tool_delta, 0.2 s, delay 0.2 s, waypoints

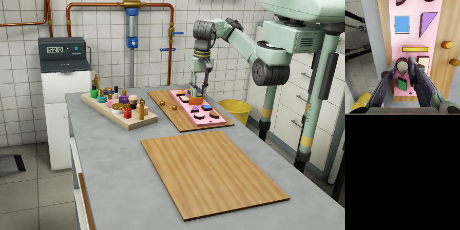R 130 493 1320, 0 100 0, -96 0 -29, 28. Base. Camera 545, 2 41 91, 100 -5 0

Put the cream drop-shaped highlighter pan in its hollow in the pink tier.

R500499506500500501491 B499500500
